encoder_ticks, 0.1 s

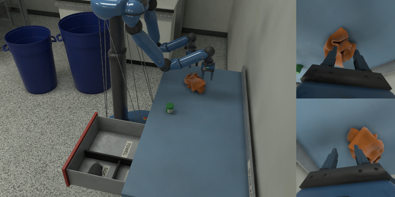R joints -17 31 85 1 -111 -71, 597 -52 326, 8 4 -100, -100 4 -8, 52. L joints -8 6 119 11 -111 -46, 475 124 308, 19 -21 -96, 85 53 5, 52. Torso joints 734. Base. Camera 551 -1779 1458, -18 76 -63, 97 24 2
1857,2404,3012,2060,785,1244,52,1959,2111,3397,2176,787,1529,52,734,0,0,2048

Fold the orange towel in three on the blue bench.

1862,2404,3012,2063,787,1240,52,1953,2114,3394,2171,788,1533,52,734,-4,11,2063
